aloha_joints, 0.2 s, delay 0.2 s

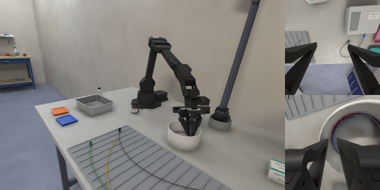R joints 67 21 95 -3 44 -104, 264 -12 59, 17 30 -94, -10 -94 -32, 18. L joints 30 -11 100 -4 89 27, 334 331 231, 5 5 -100, 5 100 5, 66. Camera 760 235 373, -65 -69 -30, -73 68 3
[0.519, -0.187, 1.751, -0.071, 1.559, 0.469, 1.00, 1.167, 0.369, 1.663, -0.056, 0.765, -1.811, 0.27]

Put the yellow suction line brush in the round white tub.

[0.519, -0.187, 1.751, -0.071, 1.559, 0.469, 1.00, 1.168, 0.307, 1.565, -0.049, 0.924, -1.819, 0.27]
